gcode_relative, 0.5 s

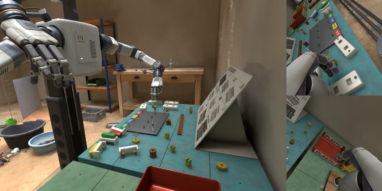R 385 -430 1090, 0 0 -100, 100 0 0, 96, tips 15 -12 123, 21 106 124, 4 106 125, -13 107 122, -28 104 102. L 395 307 852, 1 0 -100, -14 99 0, 46, tips 15 -16 125, 24 -77 125, 6 -77 125, -10 -40 66, -22 -39 60. Base. Camera 734 -684 1138, -38 89 -25, 92 38 -5

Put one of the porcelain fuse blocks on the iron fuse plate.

T2 G91 G1 X0.2 Y0.4 Z-7.8 A-0.1 B0.2 C-0.2 S45.6
